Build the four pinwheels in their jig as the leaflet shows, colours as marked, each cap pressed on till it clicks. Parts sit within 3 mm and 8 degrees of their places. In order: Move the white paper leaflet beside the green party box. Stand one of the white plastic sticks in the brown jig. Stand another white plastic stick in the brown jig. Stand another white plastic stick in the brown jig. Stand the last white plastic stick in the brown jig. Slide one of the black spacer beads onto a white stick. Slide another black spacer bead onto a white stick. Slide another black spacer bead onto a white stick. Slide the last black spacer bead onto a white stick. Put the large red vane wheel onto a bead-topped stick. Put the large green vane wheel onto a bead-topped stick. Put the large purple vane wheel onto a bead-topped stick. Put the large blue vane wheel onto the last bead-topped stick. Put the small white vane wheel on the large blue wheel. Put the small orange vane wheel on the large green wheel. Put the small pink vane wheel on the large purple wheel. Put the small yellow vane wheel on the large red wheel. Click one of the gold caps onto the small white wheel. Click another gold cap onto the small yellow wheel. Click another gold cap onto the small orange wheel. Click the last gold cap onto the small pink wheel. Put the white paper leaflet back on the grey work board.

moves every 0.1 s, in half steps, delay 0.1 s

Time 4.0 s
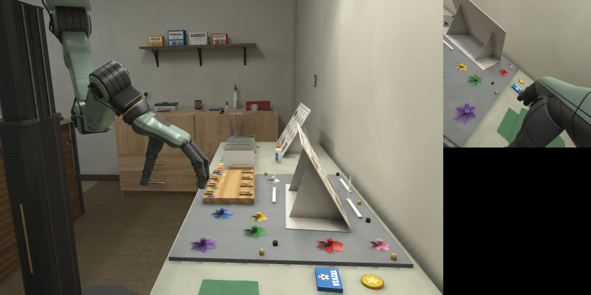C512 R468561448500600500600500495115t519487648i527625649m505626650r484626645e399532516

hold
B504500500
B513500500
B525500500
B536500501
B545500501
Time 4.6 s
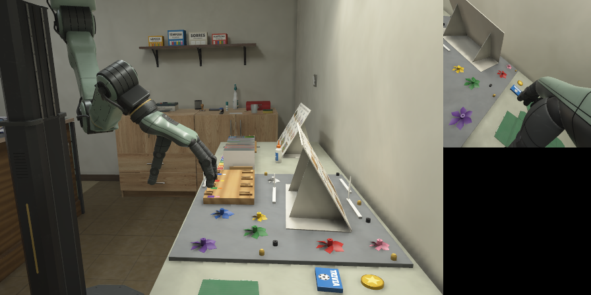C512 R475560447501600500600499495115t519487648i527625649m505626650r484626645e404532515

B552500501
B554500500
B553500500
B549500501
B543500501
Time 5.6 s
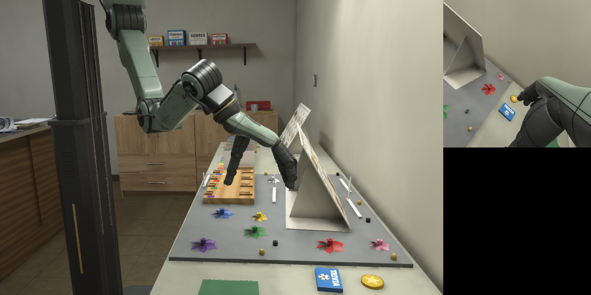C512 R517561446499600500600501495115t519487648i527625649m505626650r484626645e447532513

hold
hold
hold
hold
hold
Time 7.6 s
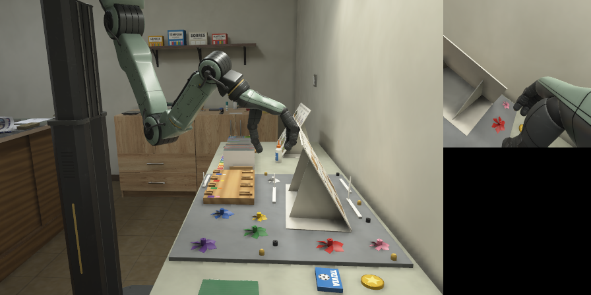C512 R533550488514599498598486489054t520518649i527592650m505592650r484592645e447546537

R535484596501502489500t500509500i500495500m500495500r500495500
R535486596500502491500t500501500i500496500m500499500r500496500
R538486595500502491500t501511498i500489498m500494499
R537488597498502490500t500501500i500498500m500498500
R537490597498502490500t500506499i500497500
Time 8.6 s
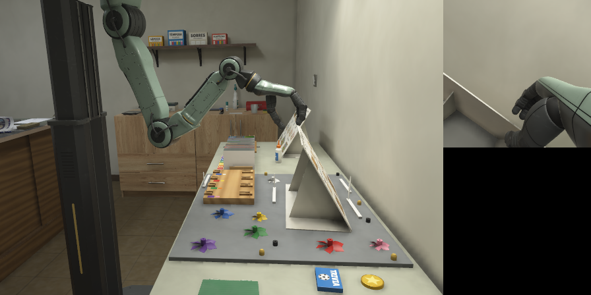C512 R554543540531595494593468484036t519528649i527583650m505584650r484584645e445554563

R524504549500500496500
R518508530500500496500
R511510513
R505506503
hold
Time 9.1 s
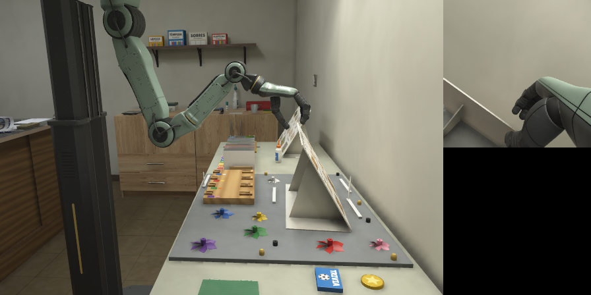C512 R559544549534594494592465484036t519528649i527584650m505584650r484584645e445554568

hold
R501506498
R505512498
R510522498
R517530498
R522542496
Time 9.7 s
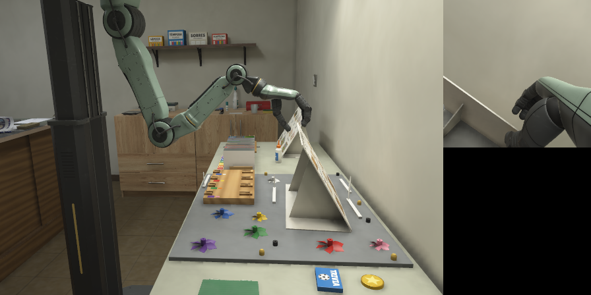C512 R561547549534594494592465484036t519528649i527584650m505584650r484584645e444554568

R528548495
R528550495
R525546495t500503500i500497500m500498500r500498500
R522540496t500506500i500494500m500495500r500495500
R518534496i500494500r500495500
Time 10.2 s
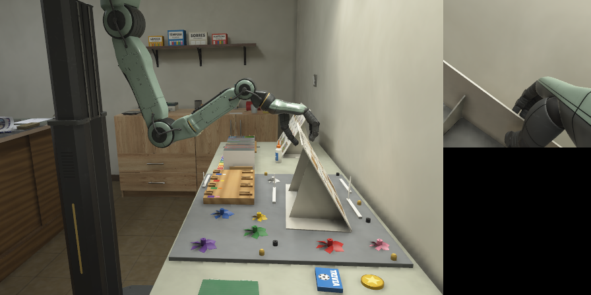C512 R568560548534594494592466484036t519529649i527583650m505584650r484584645e444555568

R514526499t500505500i500494500m500495500r500495500
R510520498t500505500i500494500m500495500r500495500
R507514499i500494500m500495500r500495500
R505510498t500505500i500493500m500495500r500495500
Rt500505500i500493500m500495500r500495500
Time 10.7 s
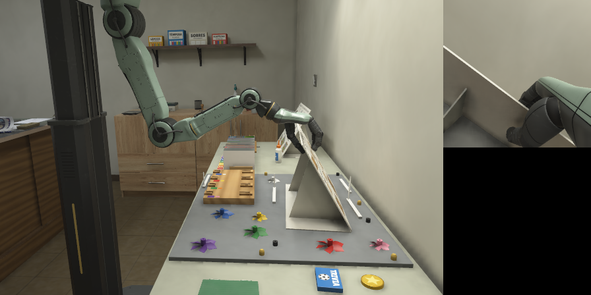C512 R571567547534594494592465484018t520537649i527573650m505575650r484575645e445554568

Rt500505500i500493500m500495500r500495500
Rt500505500i500493500m500495500r500495500
Rt500505500i500498499m500495500r500495500
Rt500505500m500495500r500495500
Rt500505500m500495500r500495500
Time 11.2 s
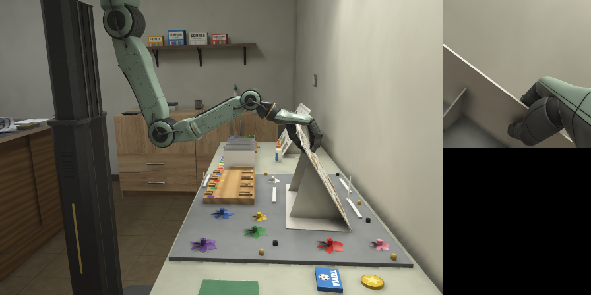C512 R572567547535594494592465484004t520544649i527566651m505568650r484568646e445554568

Ri500498500m500499500r500496500
Rt500508497i500493498m500497498r500498499
Rt501516494i499488496m500495497r500496498
Rt502522490i499485494m500493496r501495498
Rr501496498
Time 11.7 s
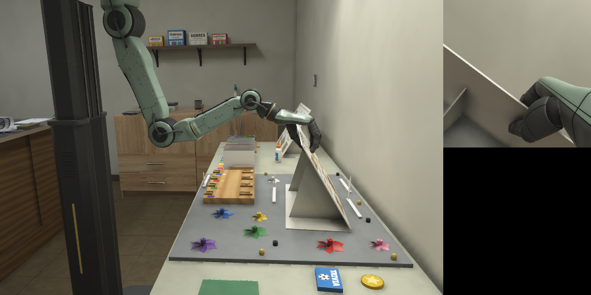C512 R572567547534594494592465484000t520548649i527565650m505566650r483565646e445554568

R504498500500502500500t503522491m501493497
R510494498
R520488497r500498499
R530484495
R530484495
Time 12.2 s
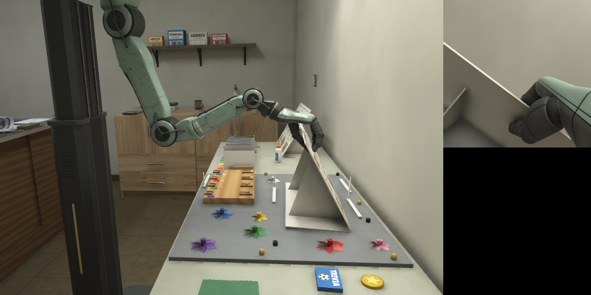C512 R575566546534594494592465484000t520547648i527564650m505565650r484564645e447554568

R520486497
R510482498
R503474499
R500462500
R500454500
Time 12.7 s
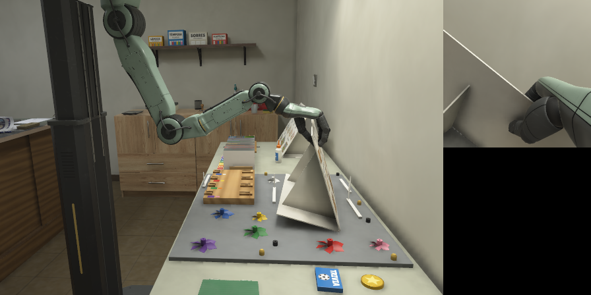C512 R579561546534594494592465483000t520548648i527565650m505564649r484563645e452551567

R500444500
R500440500
R500446500
R497458501
R499470502
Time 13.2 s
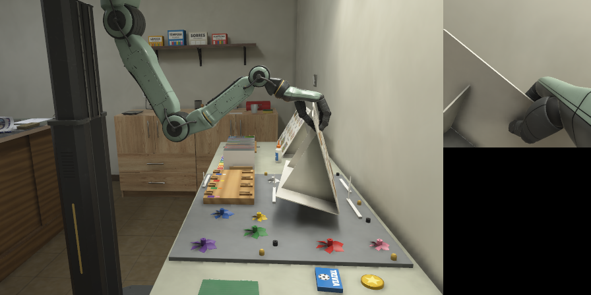C512 R579547546534594494592465483000t520548648i527565650m505564649r484563645e458549565

R500482500
R500492500
hold
hold
R497492501
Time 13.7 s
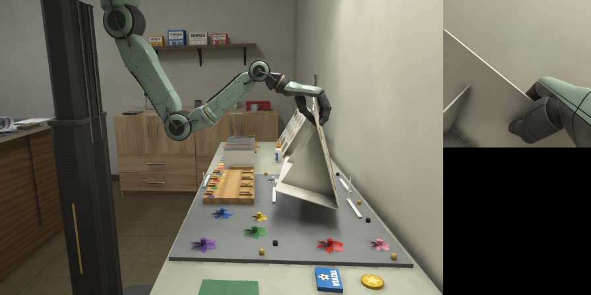C512 R579544546534594494592465483000t520548648i527565650m505564649r484563645e460548565

R497486501t502521492i499485494
R494478499500498500500
R485472499500494500500
R473474499500490500500
R461478497500486500500
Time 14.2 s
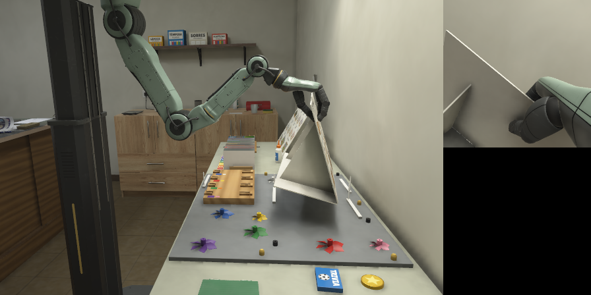C512 R576539546535594495593465486000t520548648i526565650m505564649r484563645e461547564

R447484497500482500500
R437486498502476501500
R425490496502472501500
R414490495500468500500
R407492496499464502500
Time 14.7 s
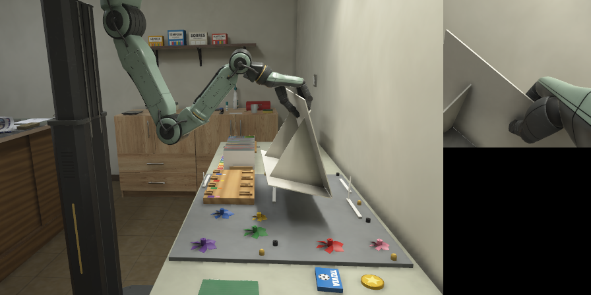C512 R560535545536593502593464506000t520548648i526565650m505564649r484563645e453550561

R402492497501462503500
R400494496501462503500
R403496495501462503500
R413498497501466503500
R422500497501470503500
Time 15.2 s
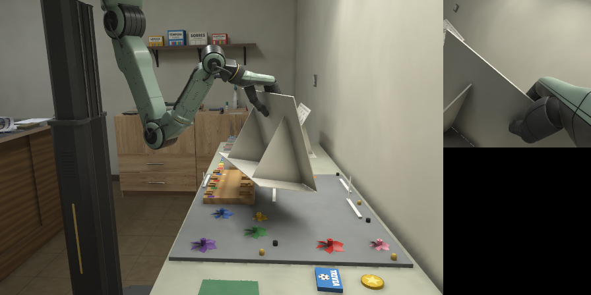C512 R534534545533593513585464538000t520548648i526565650m505564649r484563645e443553556

R434502496503474504500
R445502498503478504500
R458506498501482503500
R469508499501486503500
R482510499
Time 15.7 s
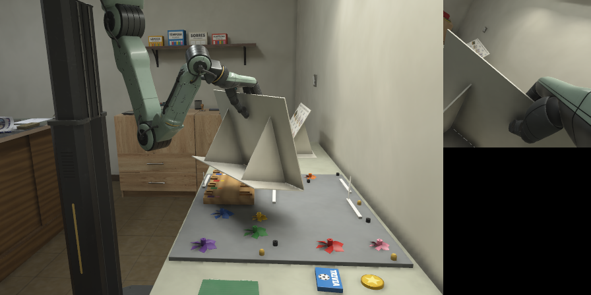C512 R518535545529593520576464554000t520548648i526565650m505564649r484563645e438554553

R491510500
R497506501500498500500t501521492i500484494m500495498r500499500
hold
hold
hold
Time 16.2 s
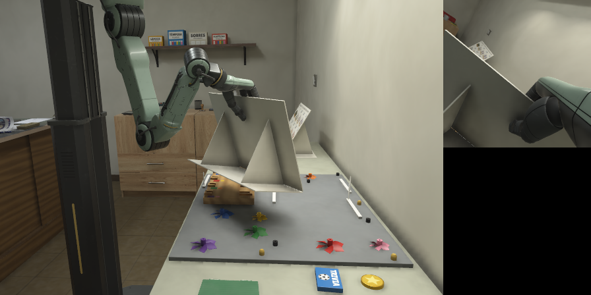C512 R516537545529593521575464556000t519548648i526565650m505564650r484563645e436554553

R498494499
R499488497500502500500
R499482488500506500500
R500478479500510500500
R499478468500514500500
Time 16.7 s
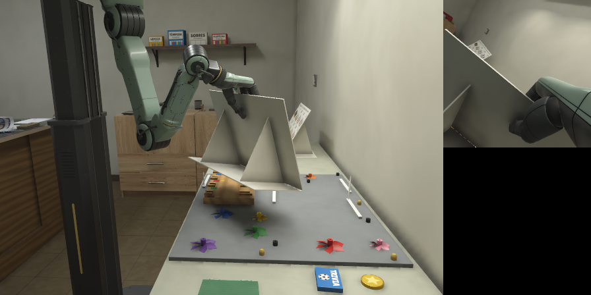C512 R516534543529594520577465554000t519548648i526565651m505564650r484563645e437554552

R499480456500518500500
R500484445500522500500
R499488438500526500500
R500490428497530501500
R500490420497534501500
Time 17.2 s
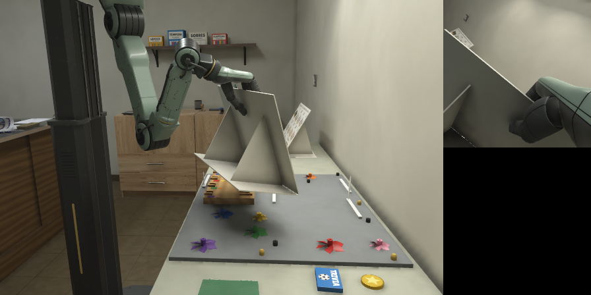C512 R516530528532594515586465537000t519548648i526565651m505564650r484563645e438553547

R498490415500536500500
R498492415500538500500
R499492413498538499500
R499492413498538499500
R499492413497538501500
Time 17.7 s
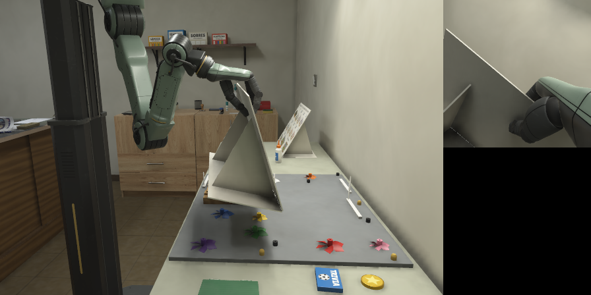C512 R516528504535594503593465505000t519548648i526565651m505564650r484563645e437551542

R499492413497538501500i500484493
R499492413498538499500
R499494413498538499500
R499494413497538501500
R499494413497540501500
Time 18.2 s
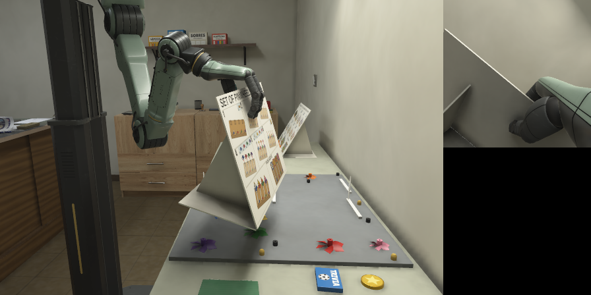C512 R516527480534594491590465473000t519548648i526565650m505564650r484563645e438549537

R501494414497540501500
R501494414497538501500
R501494414498538499500
R499494413498538499500
R499494413497538501500
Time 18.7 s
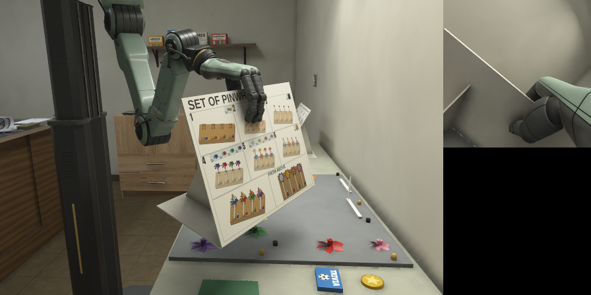C512 R516526455528594480574466443000t519548648i526565650m505564650r484563645e442545531

R500492416497538501500
R501494417497538501500
R502494415496538500500
R502492415496538500500
R500492416497538501500
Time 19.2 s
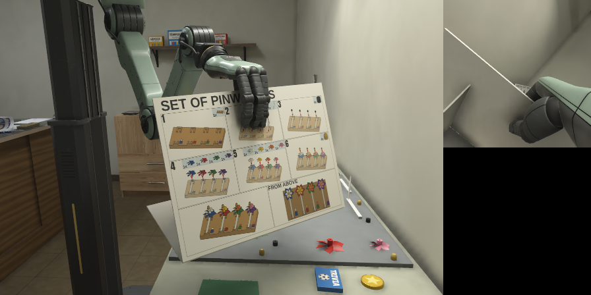C512 R515525431518594471550466420000t519548648i526565650m505564650r484563645e448539524

R500494416497538501500
R502494415498540499500
R502492415498538499500
R501492417497538501500
R501492421497536501500
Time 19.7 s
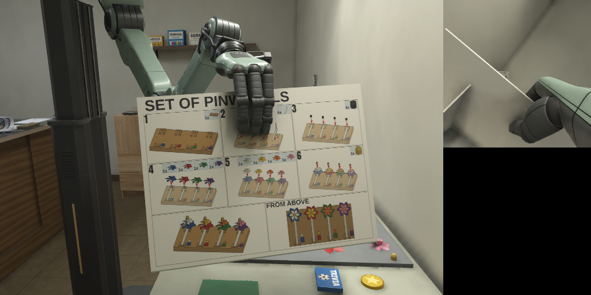C512 R514524406507594467519466408000t519548648i526565650m505564650r484563645e457527514

R503492427497534501500
R503494436497530501500
R502494445496524500500
R501494455497520501500
R501494464497516501500
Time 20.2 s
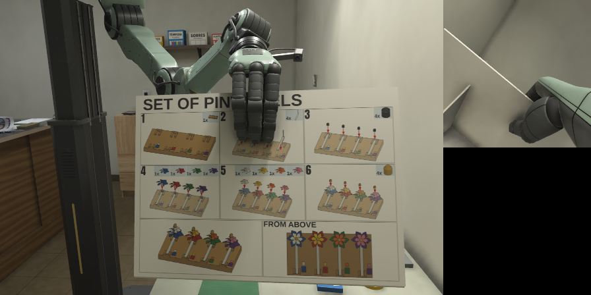C512 R514523388497594466493466406000t519548648i526565650m505564650r484563645e465509503

R502494476498512499500
R501496485498508499500
R501494489497506501500
R501496494
hold
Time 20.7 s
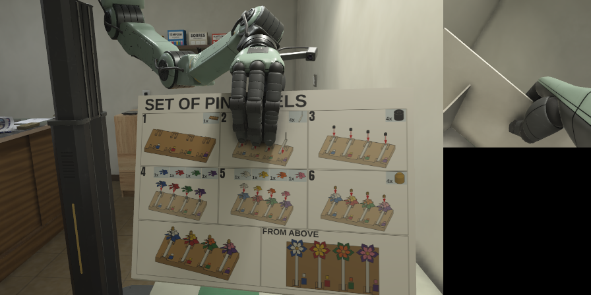C512 R514523382494594465484465408000t519548648i526565650m505564650r484563645e469498499

R499498502500500500500
R501498503
hold
hold
hold
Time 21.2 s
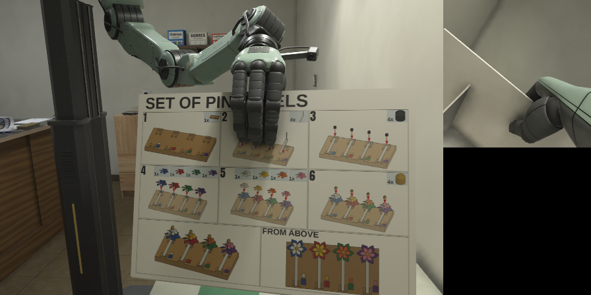C512 R514523382494594465484465408000t519548648i526565650m505564650r484563645e469498499

hold
R499496502
hold
hold
hold
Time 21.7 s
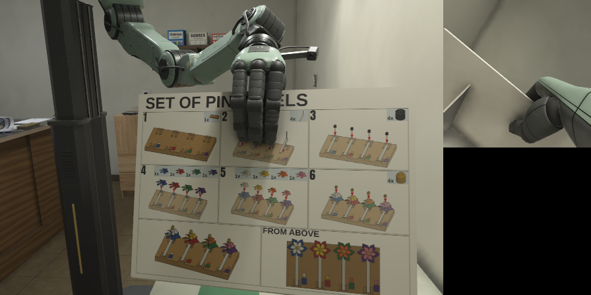C512 R514523382494594465484465408000t519548648i526565650m505564650r484563645e469498499

R499504502e500504500
R499518502e500518500
R499534502e500532500
R500544500e500538500
R500540500e500538500
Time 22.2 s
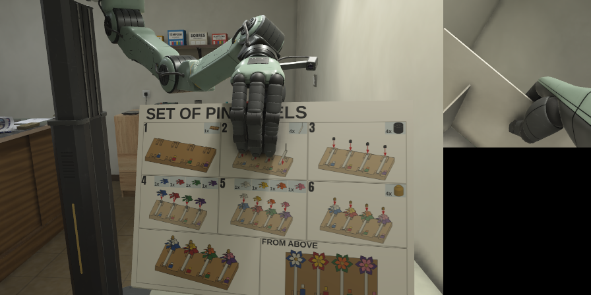C512 R514529382494594465484465408000t519548648i526565650m505564650r484563645e469501499

R499534502e500536500
R499528502e501532498
R501526503e501532498
R501530503e501534498
R500532500e501534498
